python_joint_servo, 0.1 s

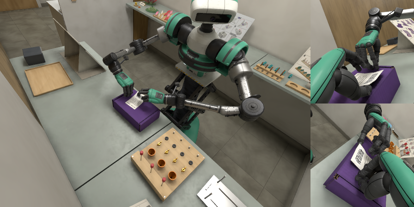R joints 57 33 -41 82 95 -88 -67, 508 -98 901, -2 14 -99, -20 97 14, 0, tips 12 41 120, 22 48 125, 3 49 124, -12 51 122, -28 53 109. L joints 67 57 -88 119 135 11 -50, 468 -12 921, 25 -69 -68, -64 41 -65, 40, tips 14 -19 124, 24 -73 125, 6 -73 125, -10 -40 66, -21 -39 60. Torso joints 238. Base. Camera 896 490 1574, -50 -47 -73, -76 65 11
right.servo_j([1.002, 0.574, -0.724, 1.439, 1.659, -1.537, -1.164])
right.gripper.move(0.000)
right.move_thumb(0.012, 0.041, 0.120)
right.move_index(0.022, 0.048, 0.125)
right.move_middle(0.003, 0.049, 0.124)
right.move_ring(-0.012, 0.051, 0.122)
right.move_little(-0.028, 0.053, 0.109)
left.servo_j([1.162, 0.995, -1.534, 2.078, 2.358, 0.190, -0.870])
left.gripper.move(0.040)
left.move_thumb(0.014, -0.019, 0.124)
left.move_index(0.024, -0.073, 0.125)
left.move_middle(0.006, -0.073, 0.125)
left.move_ring(-0.010, -0.040, 0.066)
left.move_little(-0.021, -0.039, 0.060)
torso.move(0.238)
base.move(0.000, 0.000, 0.000)

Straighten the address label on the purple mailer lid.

right.servo_j([0.997, 0.571, -0.728, 1.426, 1.656, -1.536, -1.173])
right.move_thumb(0.012, 0.042, 0.120)
right.move_index(0.022, 0.047, 0.125)
right.move_middle(0.003, 0.051, 0.126)
left.servo_j([1.164, 0.992, -1.535, 2.074, 2.360, 0.189, -0.870])
left.gripper.move(0.038)
left.move_thumb(0.015, -0.019, 0.124)
left.move_index(0.024, -0.074, 0.125)
left.move_little(-0.021, -0.039, 0.059)
